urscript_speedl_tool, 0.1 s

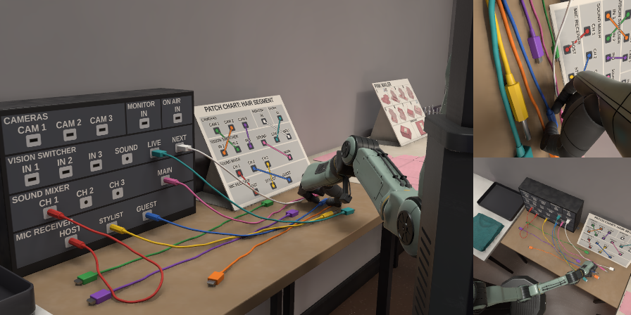R 239 420 1290, 29 76 57, -86 -5 51, 7, tips 22 37 129, 24 74 131, 8 52 90, -13 49 80. Base. Camera 1205, 0 22 98, 100 0 0

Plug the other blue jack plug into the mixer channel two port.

speedl(in_tool([0.000, 0.000, 0.000, 0.00, 0.00, 0.00]), a=5)
rq_move(251)
set_thumb([0.000, 0.000, 0.000])
set_index([0.003, -0.019, 0.001])
set_middle([0.000, 0.000, 0.000])
set_ring([0.000, 0.000, 0.000])
set_base([0.000, 0.000, 0.00])
